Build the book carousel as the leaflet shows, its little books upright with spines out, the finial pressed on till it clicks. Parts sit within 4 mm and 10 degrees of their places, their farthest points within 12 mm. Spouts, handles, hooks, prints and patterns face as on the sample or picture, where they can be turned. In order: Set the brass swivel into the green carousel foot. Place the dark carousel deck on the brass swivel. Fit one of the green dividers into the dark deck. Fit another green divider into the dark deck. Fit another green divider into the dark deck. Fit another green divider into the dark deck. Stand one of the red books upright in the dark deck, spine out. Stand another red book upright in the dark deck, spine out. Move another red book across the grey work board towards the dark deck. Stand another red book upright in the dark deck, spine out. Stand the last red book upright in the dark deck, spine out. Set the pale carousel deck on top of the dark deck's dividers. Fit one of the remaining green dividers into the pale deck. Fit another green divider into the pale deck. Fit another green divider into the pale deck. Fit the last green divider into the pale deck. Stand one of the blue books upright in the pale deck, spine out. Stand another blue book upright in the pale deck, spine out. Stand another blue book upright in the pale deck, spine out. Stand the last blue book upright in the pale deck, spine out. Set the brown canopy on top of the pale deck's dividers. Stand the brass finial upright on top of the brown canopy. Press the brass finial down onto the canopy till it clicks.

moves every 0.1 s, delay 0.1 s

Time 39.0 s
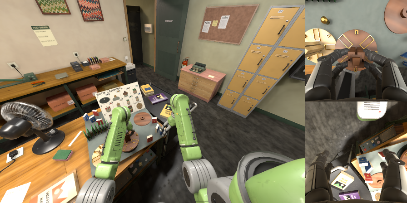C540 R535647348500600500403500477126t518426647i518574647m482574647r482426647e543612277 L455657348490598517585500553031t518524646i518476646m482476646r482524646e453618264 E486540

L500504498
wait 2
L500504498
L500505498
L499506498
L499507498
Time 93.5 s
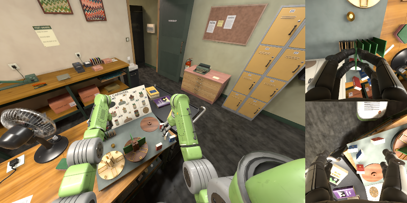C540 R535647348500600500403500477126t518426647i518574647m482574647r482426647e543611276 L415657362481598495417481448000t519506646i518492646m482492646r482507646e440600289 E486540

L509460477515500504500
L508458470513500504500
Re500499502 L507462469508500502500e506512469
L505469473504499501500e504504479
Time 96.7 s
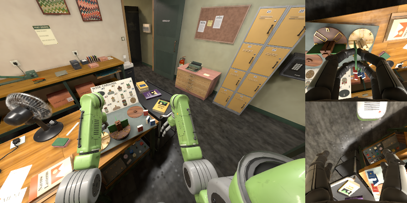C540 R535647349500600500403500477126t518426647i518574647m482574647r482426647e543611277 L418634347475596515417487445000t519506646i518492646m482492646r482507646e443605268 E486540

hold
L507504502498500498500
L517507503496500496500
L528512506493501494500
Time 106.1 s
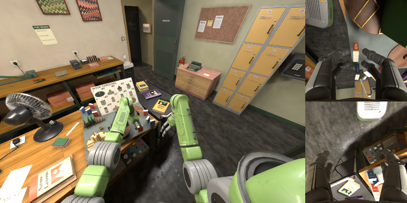C540 R535648348500600500403500477126t518426647i518574647m482574647r482426647e543611276 L471667375517598509455500589028t519522647i518479646m482478646r482522646e454606292 E486540

L500515499
L500514499
L499512498
L499506498
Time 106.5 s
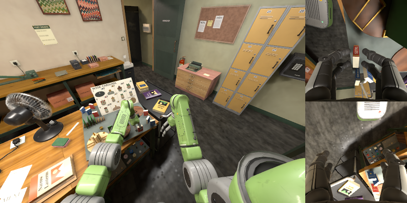C540 R535648348500600500403500477126t518426647i518574647m482574647r482426647e543611276 L471673375517598509455500589028t519522647i518479646m482478646r482522646e454608292 E486540

L499502498
hold
hold
Lt500495500i500504500m500504500r500495500
hold
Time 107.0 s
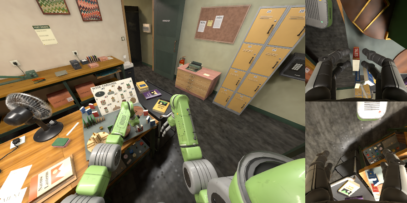C540 R535648348500600500403500477126t518426647i518574647m482574647r482426647e543611276 L471675375517598509455500589027t519522647i518479646m482478646r482522646e454609292 E486540

Lt500495500i500504500m500504500
Lt500495500i500504500m500504500r500495500
Lt500495500i500504500m500504500r500495500
Lt500495500i500504500m500504500r500495500
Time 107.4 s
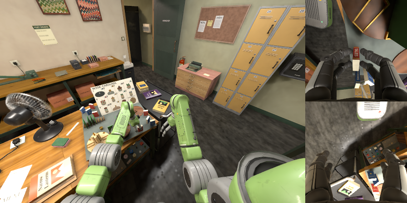C540 R535648348500600500403500477126t518426647i518574647m482574647r482426647e543611276 L471675375517598509455500589016t519515647i518483646m482483646r482516647e454609292 E486540

Lt500495500i500504500m500504500r500498500
Lt500495500i500504500m500499500r500500499
Lt500495500i500504501m500499500
Lt500495500i500504500
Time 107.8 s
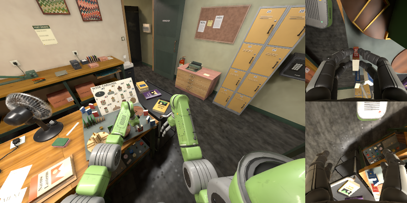C540 R535648348500600500403500477126t518426647i518574647m482574647r482426647e543611276 L471675375517598509455500589005t519509647i518488646m482483647r482515647e454609292 E486540

Lt500496500i500505500
Li500506500r500501501
Li500501499m500502499r500500501
Lt500495498i500507497m500508498r500493498
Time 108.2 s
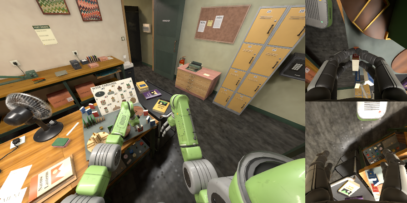C540 R535648348500600500403500477126t518426647i518574647m482574647r482426647e543611276 L471675375517598509455500589000t519505647i518491647m482483647r482515646e454609292 E486540

Li500506497m500507498r500494498
hold
L500494499r500495498
L500484499
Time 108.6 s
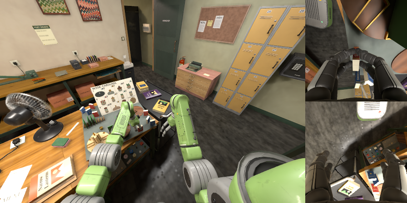C540 R535648348500600500403500477126t518426647i518574647m482574647r482426647e543611276 L471675375517598509455500589000t519504647i518492647m482485646r482515647e454609292 E486540

L498471497504500499500
L494460493509500498500t500497498i500505498
L489454488514496498500
L484453483517489497500
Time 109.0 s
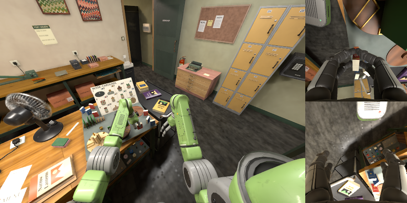C540 R535648348500600499403500477126t518426647i518574647m482574647r482426647e543611275 L469662373519597518454493589000t519504647i518492647m482485646r482515646e453611283 E486540

L478456477515482495500e491515457
Re500501502 L473461474510477494500e491509461
L468468472505474494500i500504498
L464477471502473494500
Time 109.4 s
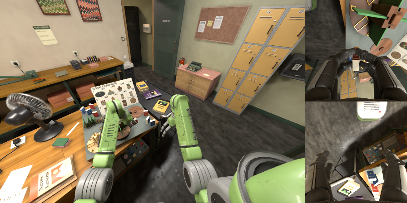C540 R535648349500600500403500477126t518426647i518574647m482574647r482426647e543612277 L460644365516590541431481570000t519505646i518492647m482485646r482515646e449617266 E486540

L460485471498473495500
L458494470495473495500
L459502473492476496500
L463510479488480497500
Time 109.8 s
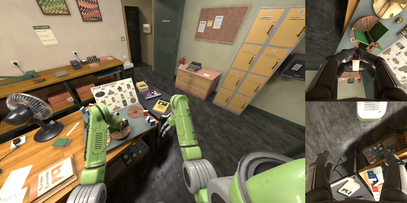C540 R535648349500600499403500477126t518426647i518574647m482574647r482426647e543612276 L445639355508590544410487543000t519504646i518492646m482485646r482515646e447618258 E486540

L471517488486486497500
L479522498487493498500
L486526506489497499500t500498498
L492528511490499499500
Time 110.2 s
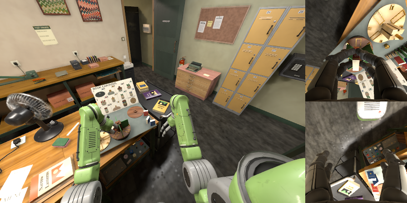C540 R535648349500600500403500477126t518426647i518574647m482574647r482426647e543612277 L432646349504596529403497525000t519504646i518492646m482485646r482515646e443616262 E486540

L497525511493500500500
L500519508497500500500t500497499
L501513503
L501508500
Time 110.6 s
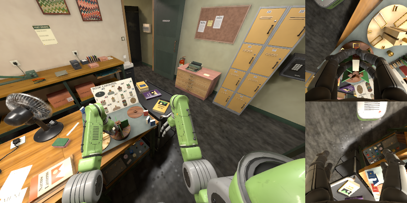C540 R535648348500600500403500477126t518426647i518574647m482574647r482426647e543612276 L431657353505598518403501524000t519505646i518492646m482485646r482515646e442615268 E486540

L500504498
L500502498
Li500503499
hold
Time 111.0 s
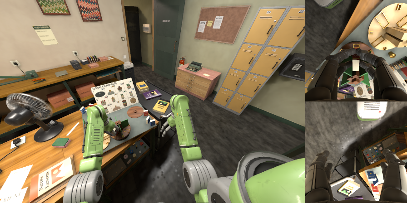C540 R535648349500600500403500477126t518426647i518574647m482574647r482426647e543612276 L431659354505598519403501524000t519505646i518492646m482485646r482515646e442617269 E486540

hold
Lt500498499
hold
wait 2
L500500500499501499500
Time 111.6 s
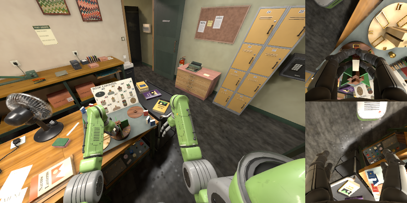C540 R535648348500600500403500477126t518426647i518574647m482574647r482426647e543612276 L431659354505598519403501524000t519505646i518492646m482485646r482515646e442617268 E486540

L499502500
L499503500
L500503499
L501503499
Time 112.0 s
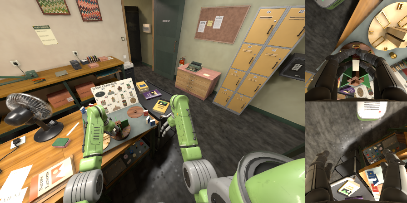C540 R535648348500600500403500477126t518426647i518574647m482574647r482426647e543612276 L430660354506598517403502525000t519505646i518492646m482485646r482515646e441617269 E486540

L501503498
L500503499
L500504499
L500505499
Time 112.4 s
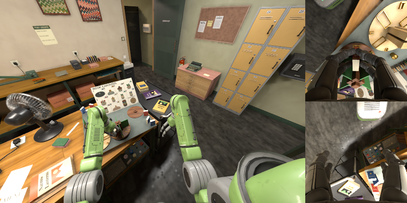C540 R535648348500600500403500477126t518426647i518574647m482574647r482426647e543612276 L431662354506598517403502525000t519505646i518492646m482485646r482515646e442618269 E486540

L500503499
Lt500497499
hold
hold
Lt500499499i500502499m500504499r500496499
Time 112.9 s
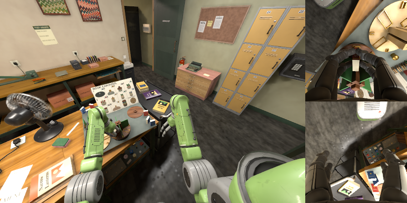C540 R535648349500600500403500477126t518426647i518574647m482574647r482426647e543612276 L430663354506598518403502525000t519505646i518492646m482485646r482514646e442618269 E486540

Lt500507500i500496500m500500499r500500499
Lt500514500i500489500m500496500r500504500
Lt500515500i500487500m500495500r500505500
Li500490501r500505501
Lt500504500
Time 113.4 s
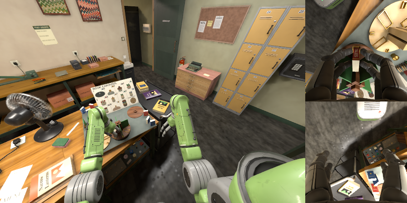C540 R535648348500600500403500477126t518426647i518574647m482574647r482426647e543612276 L431664354506598518403502525021t519519646i518482646m482481646r482518646e442618269 E486540

L500495499
L500487498
L500480499
L500476499500501500500t500499501i500501500
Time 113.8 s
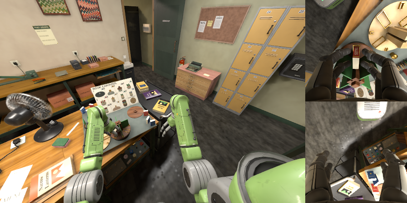C540 R535648348500600500403500477126t518426647i518574647m482574647r482426647e543612276 L431659354506598518403502525026t519521646i518479647m482480646r482520647e441617269 E486540

L501471502500506500500
L501465506500512500500t500499500
L501464512500516500500
L501466516500517500500
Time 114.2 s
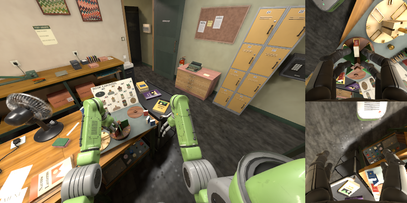C540 R535648349500600500403500477126t518426647i518574647m482574647r482426647e543612276 L431645357509598517408501539024t519520647i518480647m482480646r482520647e440608275 E486540

L501473516500514500500
L501481513500509500500
L501489508501505500500
hold
